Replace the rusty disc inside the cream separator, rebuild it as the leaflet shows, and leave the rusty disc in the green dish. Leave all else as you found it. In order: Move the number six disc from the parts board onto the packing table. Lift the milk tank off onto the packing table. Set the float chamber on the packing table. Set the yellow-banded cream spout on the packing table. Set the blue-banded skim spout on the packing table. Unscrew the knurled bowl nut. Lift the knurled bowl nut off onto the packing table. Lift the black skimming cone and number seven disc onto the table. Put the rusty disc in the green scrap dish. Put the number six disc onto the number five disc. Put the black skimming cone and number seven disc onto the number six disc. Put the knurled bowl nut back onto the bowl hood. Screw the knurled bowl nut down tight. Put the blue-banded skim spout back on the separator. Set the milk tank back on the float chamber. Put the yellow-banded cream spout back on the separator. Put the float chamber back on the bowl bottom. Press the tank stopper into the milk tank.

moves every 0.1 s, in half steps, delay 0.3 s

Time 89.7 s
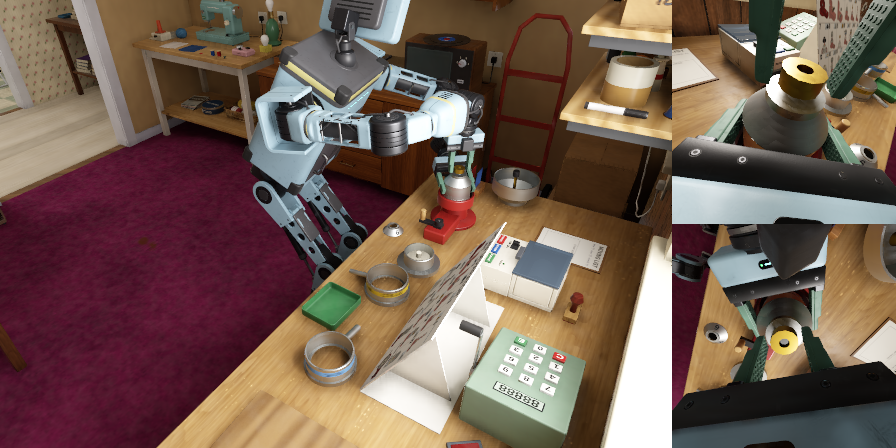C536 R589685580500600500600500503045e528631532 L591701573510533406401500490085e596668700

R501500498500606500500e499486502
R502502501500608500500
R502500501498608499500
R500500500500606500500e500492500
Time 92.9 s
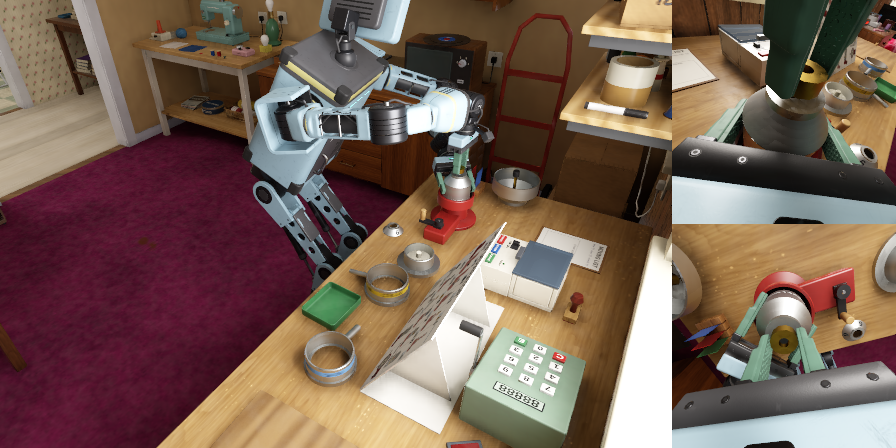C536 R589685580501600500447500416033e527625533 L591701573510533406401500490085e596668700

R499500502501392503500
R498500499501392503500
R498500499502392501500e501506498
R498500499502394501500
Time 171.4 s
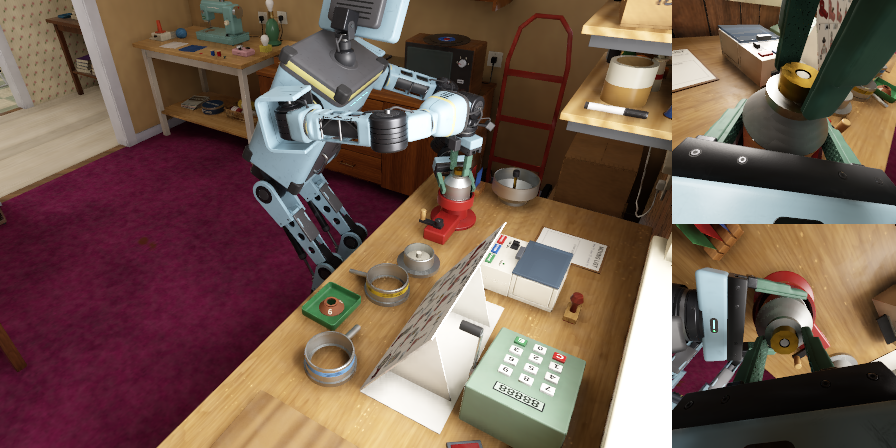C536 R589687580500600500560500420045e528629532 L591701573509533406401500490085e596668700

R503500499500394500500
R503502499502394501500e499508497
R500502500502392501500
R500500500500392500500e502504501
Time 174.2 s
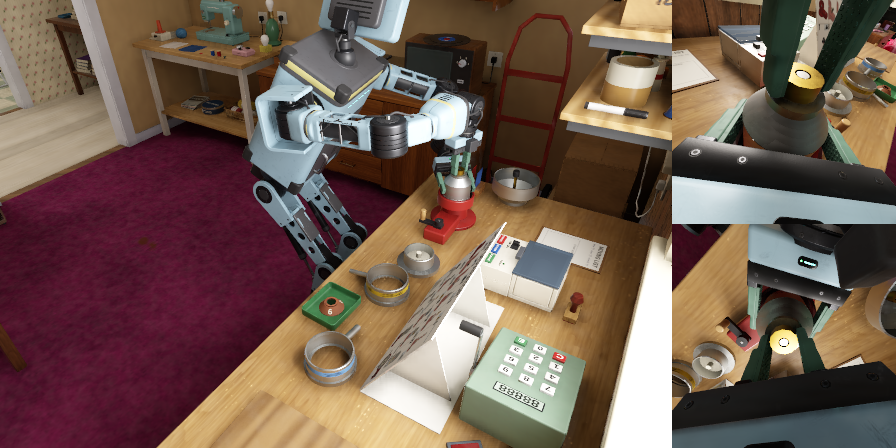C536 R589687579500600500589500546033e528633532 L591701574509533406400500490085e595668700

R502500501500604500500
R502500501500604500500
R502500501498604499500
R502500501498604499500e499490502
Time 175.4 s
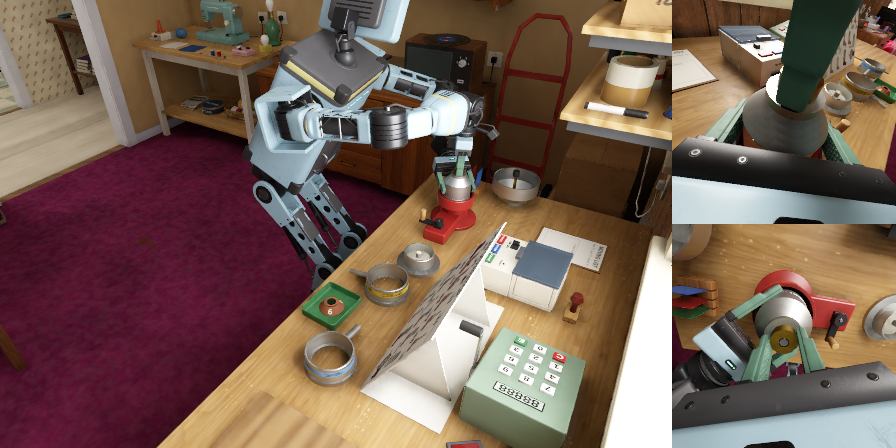C536 R589687580500600500472500404033e528628533 L591701574509532406400500490085e595669700

R501500498499604502500e501486507
R501500498499604502500
R500500500497604501500
R500500500498584499500
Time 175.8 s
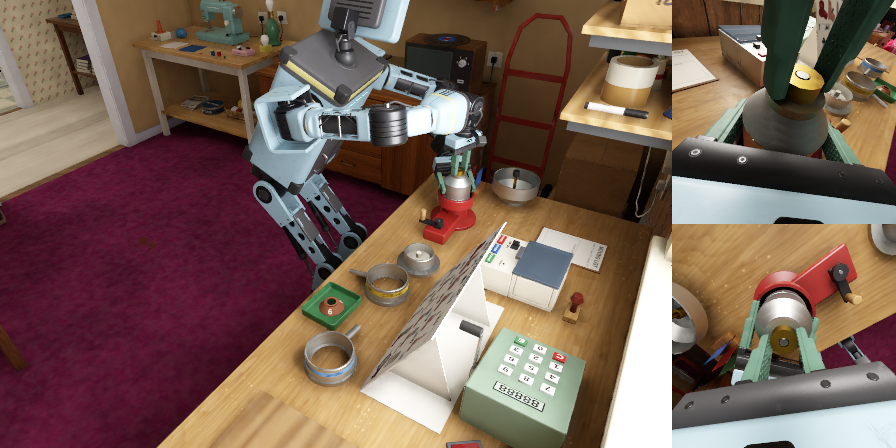C536 R589687580501600500413501451033e527626533 L591701574509533406400500490085e596668700

R501500498500542500500
hold
hold
hold
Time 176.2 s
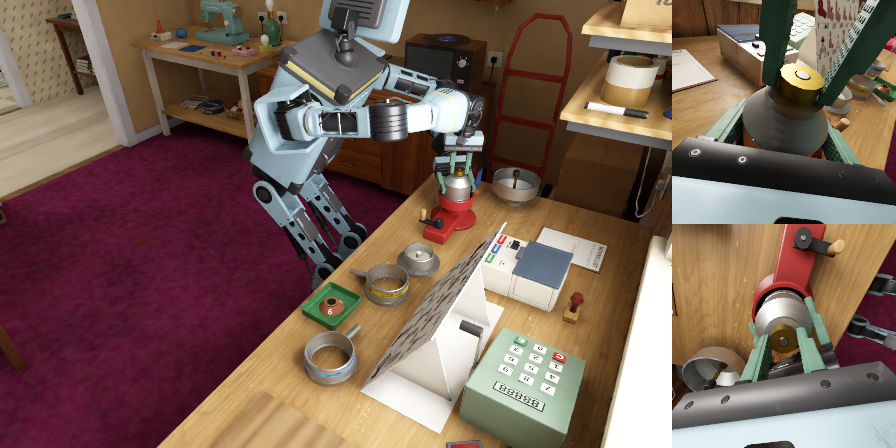C536 R589687580501600500401501513033e527623533 L591701573509533406400500491085e596668700

hold
R501500498500540500500e500488504
R501500498500572500500
R502500501500552500500
R502500501500522500500
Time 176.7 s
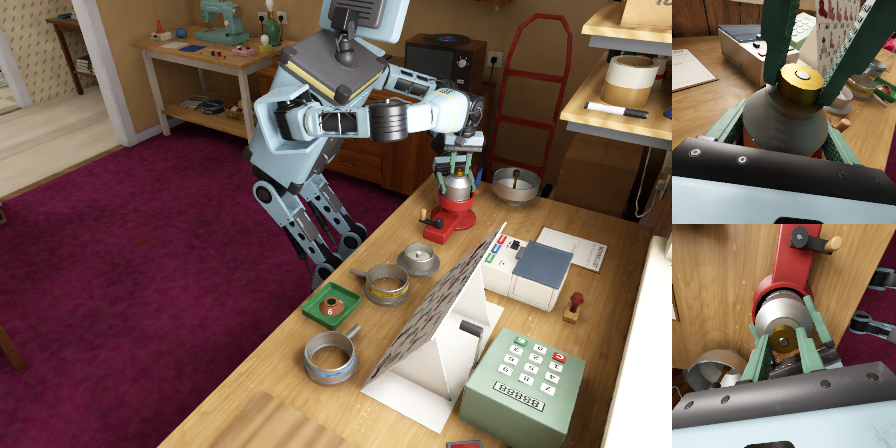C536 R589687580500600500402500518032e527623533 L591701574509533406400500490085e596668700

hold
hold
R502500501500506500514 L502512501502494501525
hold
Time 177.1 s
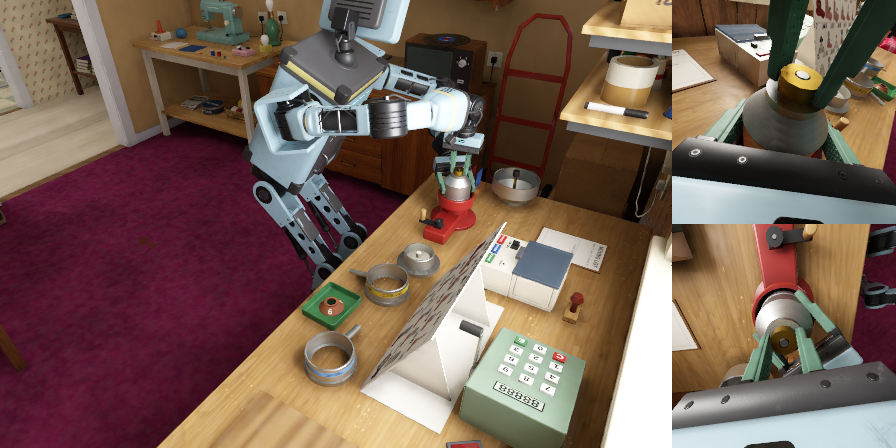C536 R589687579500600500411500546031e527621534 L591701574507533406400500492085e596667700

hold
hold
R500498500500500500500 L499496502
R498478499500496500500 L498488514
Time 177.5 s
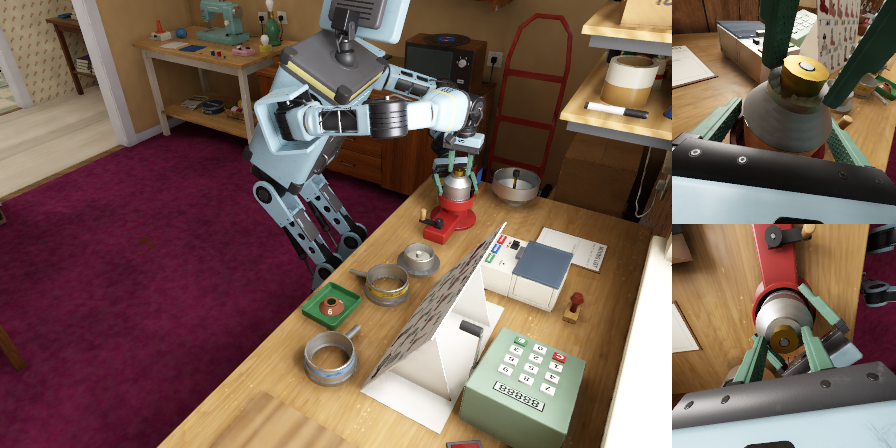C536 R589687580500600500412500548045e527621534 L591703574509534406400500490110e596669700

R496456494500490500495 L498480534
R481446472500474500500 L494468560
R466450448500460500500e457478458 L491460581
R451462427502450501500e440484442 L492454590
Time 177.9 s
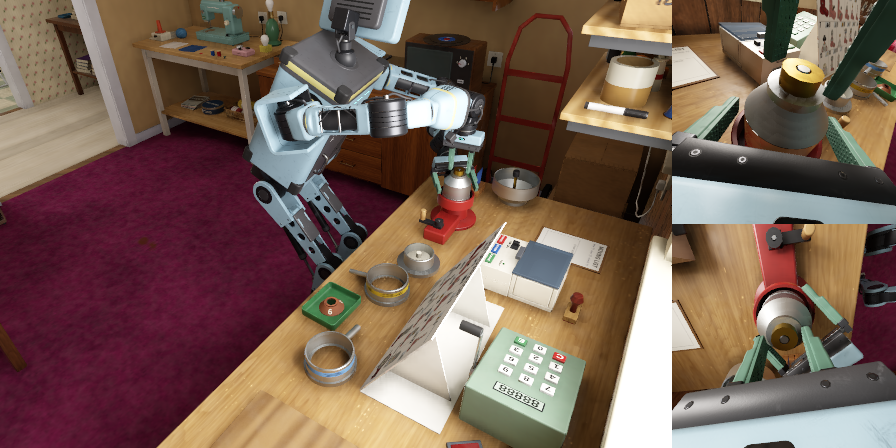C536 R589683579500600500411500546045e527621534 L591701576510534406401500490110e596668701

R440478416501446503500 L494452591502500501500
R437490410499444502500 L502454577
R437496408500444500500 L514456558505494504500
R435504407502444501500e417518440 L526466542512476518500
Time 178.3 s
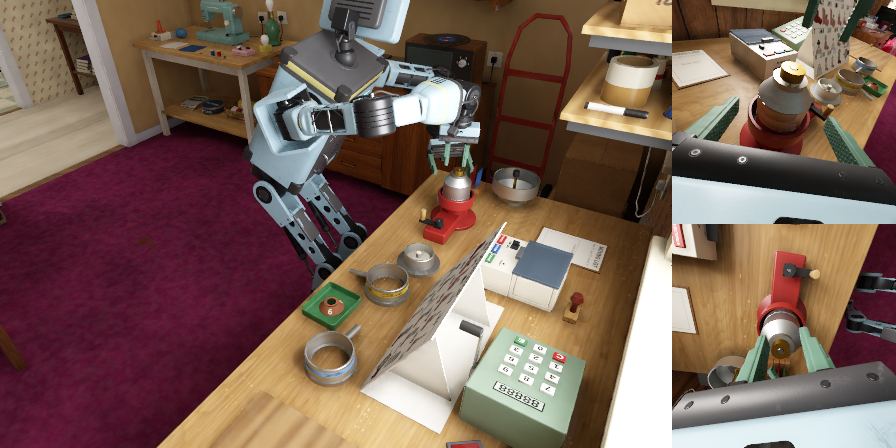C536 R581674567500600500401500516040e518616525 L589692594510534406401500489110e595661717

R435508407501444503500e415516448 L532474531519460532500
R437510408499444502500e419520456 L537478525524452536500e510448487
R439514409499444502500e418522463 L541478522525450537500
R439516409500444500500 L544476519525448537500
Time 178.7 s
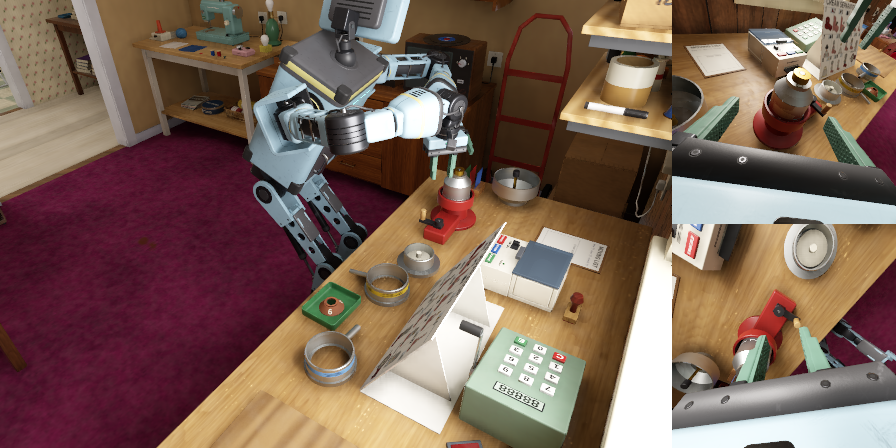C536 R567673547501600501403501474040e501619511 L593683606518541410403492477110e592650730

R439516409500444500500 L547476518525448539500
R437520410501442503500 L548482516525448539500
R438520410500442500500 L548486516525450537500
R438522410500444500500 L545492517525450537500e511460450
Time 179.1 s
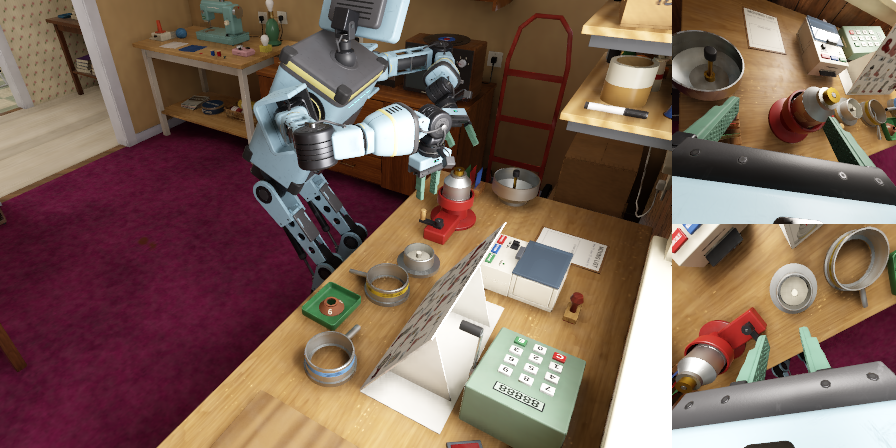C536 R554676526501600500422501437040e482624502 L601678611534562430424474440110e594639726

R438522410500444500500 L543498516525450537494e510464447
R438526410500444500500 L545508517524452536500
R440528411500444500500 L548518516521456533478
R440528411500444500500 L556534517520460530500
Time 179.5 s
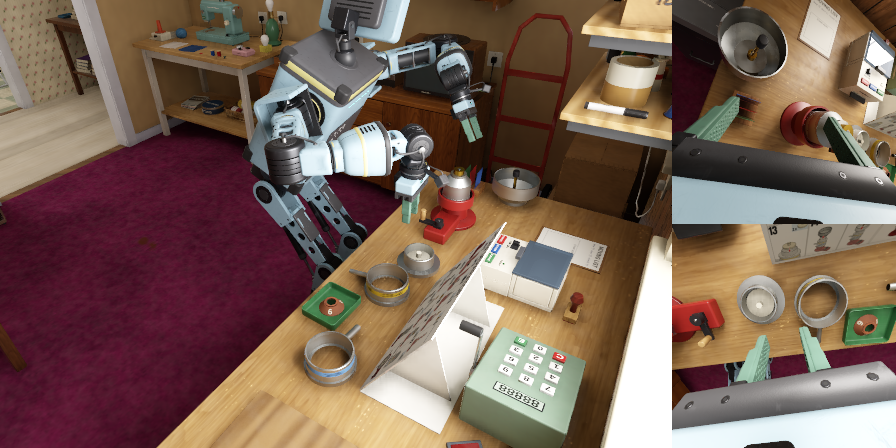C536 R541681506500600500456500410040e465631499 L611676614534583456462470413108e597631717

R440528411500442500500 L562548518519462528471
R440532411500442500500 L564564519518464525500
R442534412500444500500 L564576519516466524475
R441536414498444499500 L562580518515468522500
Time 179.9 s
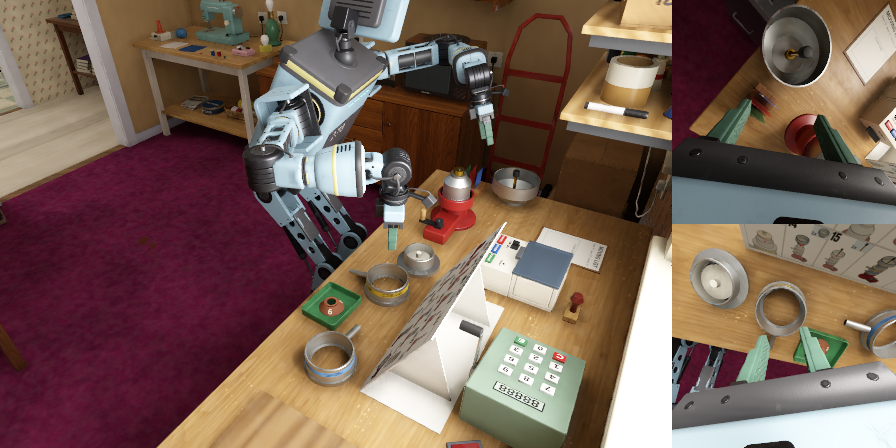C536 R527687486500600501496501400040e452635499 L622681618522595480499479402075e598629707

R441538414498442499500 L556574516515470520489e502532444
R441542414500444500500 L542556509511478516500e500522450
R444546417500444500500 L528536506507486509500e500522465
R448550423498444499500e505502498 L514518504503492503500e500514485
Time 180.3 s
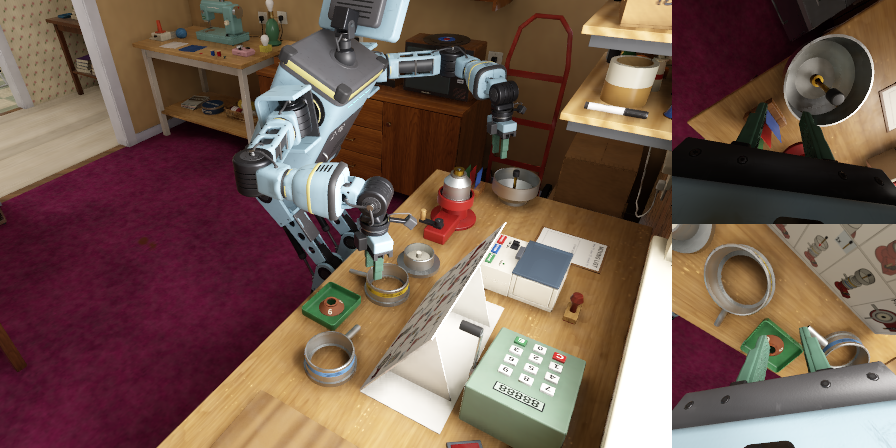C536 R515694467500600501538500407040e445639500 L636697622507600495526494404037e600636696

R453556432498448499500 Le500502496
R469548450498458499500 L502498501
R482544475500472500500 L500502500500500500500
R495526491498486499500
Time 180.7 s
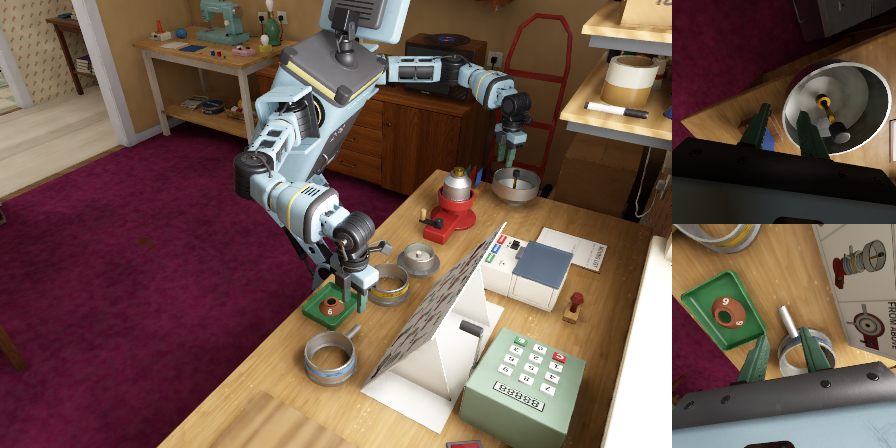C536 R503705449500600501572501431040e444641500 L641704623500600500536500407036e600641688

hold
hold
R502498501500500500500
R501502498 L502502501
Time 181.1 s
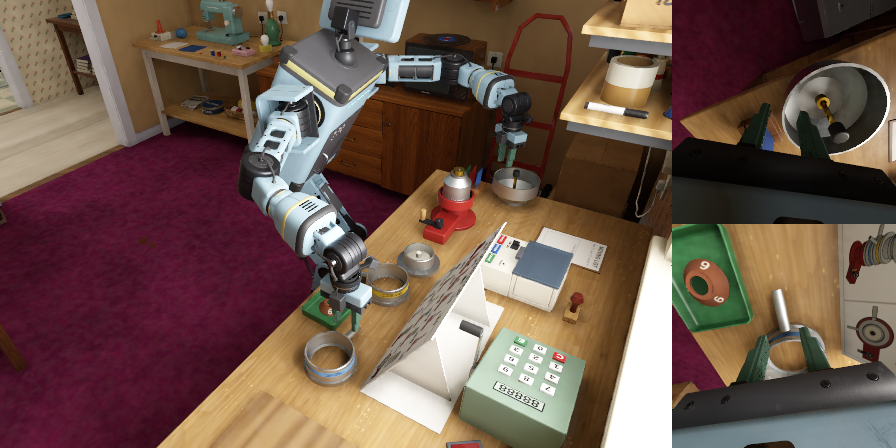C536 R499712444500600500583500445040e447641499 L641704623500600500536500407036e600640688

R501518498 L501518498
R501534498 L499534497
R501542498 L499534497
R500542500 L500522500
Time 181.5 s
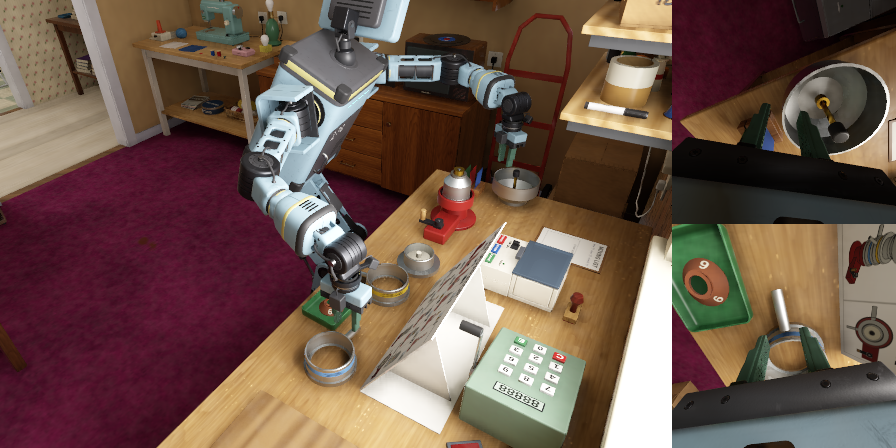C536 R499713444500600500583500445040e447641499 L641704623500600500536500407036e600640688

R500538500 L500522500
R498532499 L500528500
R500524500 L500524500
R500516500 L500516500
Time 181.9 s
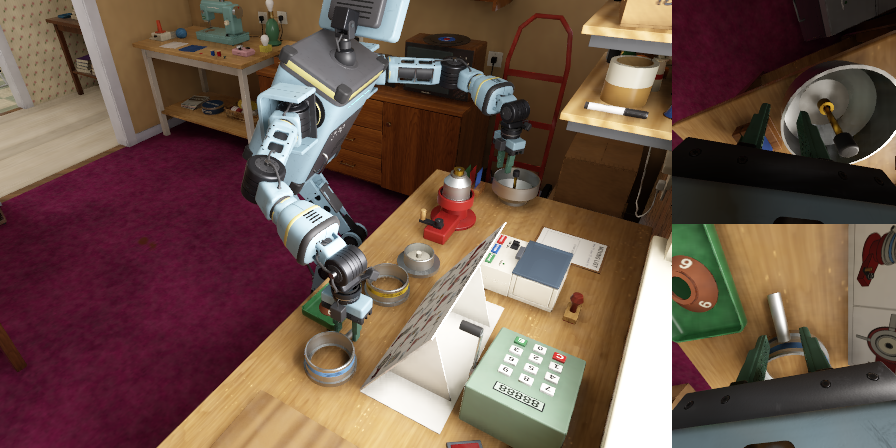C536 R499722444500600500583500445040e449644499 L641711623500600500536500407036e600644687

L500508500
R500502500
R500500500
R500500500500500500468 L498500499500500500464
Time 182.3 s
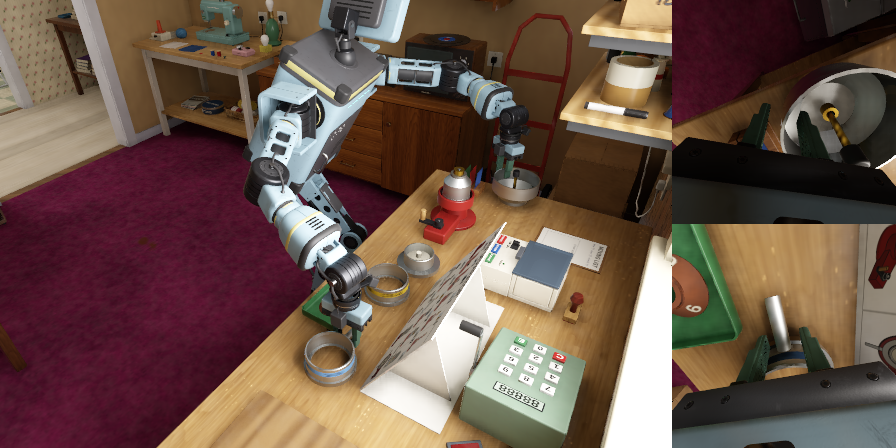C536 R499726444500600500583500445040e451645499 L641715623500600500536500407036e600646687

hold
L500500500
hold
hold
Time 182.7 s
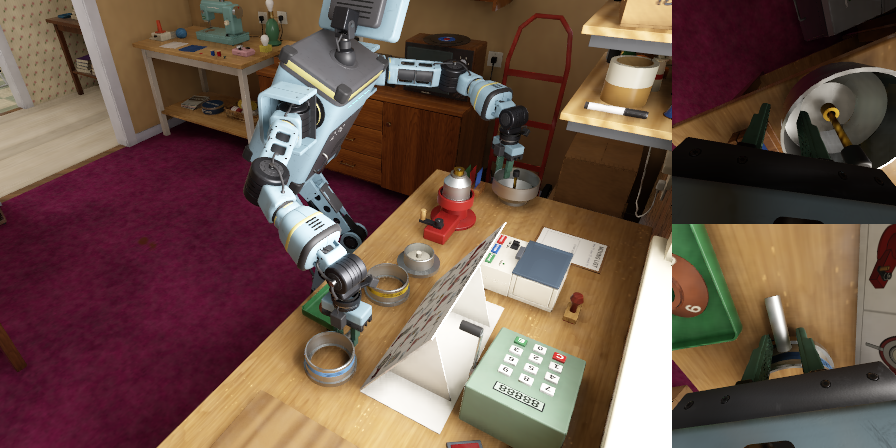C536 R499727444500600500583500445024e451645499 L640716623500600500536500407029e600647687

hold
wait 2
R500476504
R502450512
R507430534
